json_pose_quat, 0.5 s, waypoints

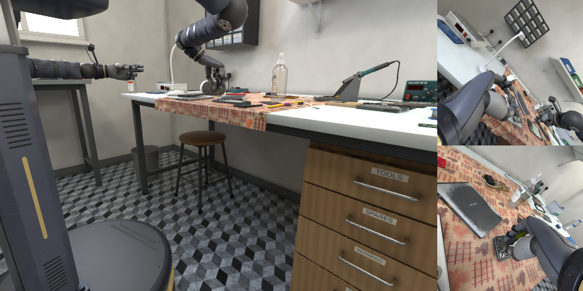R 559 -158 823, 9 -11 -99, 61 -78 14, 4, tips 15 37 124, 24 56 126, 6 56 124, -10 43 56, -22 41 51. L 471 229 904, 29 -96 0, -96 -29 0, 35, tips 15 -22 124, 24 -72 125, 6 -72 125, -10 -40 66, -22 -39 59. Base. Camera -283 -670 856, 82 49 -29, 52 -86 0
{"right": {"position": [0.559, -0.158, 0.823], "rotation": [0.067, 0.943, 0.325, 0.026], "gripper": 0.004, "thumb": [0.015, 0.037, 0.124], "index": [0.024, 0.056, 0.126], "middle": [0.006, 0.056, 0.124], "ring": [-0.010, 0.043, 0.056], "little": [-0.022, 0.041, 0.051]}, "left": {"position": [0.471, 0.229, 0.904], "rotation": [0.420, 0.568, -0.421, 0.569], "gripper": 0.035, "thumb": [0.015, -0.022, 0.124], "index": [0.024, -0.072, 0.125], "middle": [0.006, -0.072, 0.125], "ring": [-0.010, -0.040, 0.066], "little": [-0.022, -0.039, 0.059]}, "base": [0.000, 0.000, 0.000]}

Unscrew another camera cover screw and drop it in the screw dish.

{"right": {"position": [0.559, -0.157, 0.823], "rotation": [0.066, 0.873, 0.482, 0.042], "gripper": 0.000, "thumb": [0.018, 0.047, 0.121], "index": [0.022, 0.048, 0.123], "middle": [0.006, 0.052, 0.122], "ring": [-0.011, 0.042, 0.056], "little": [-0.021, 0.041, 0.051]}, "left": {"thumb": [0.016, -0.023, 0.124], "index": [0.024, -0.071, 0.125], "little": [-0.021, -0.039, 0.059]}, "base": [0.000, 0.000, 0.001]}
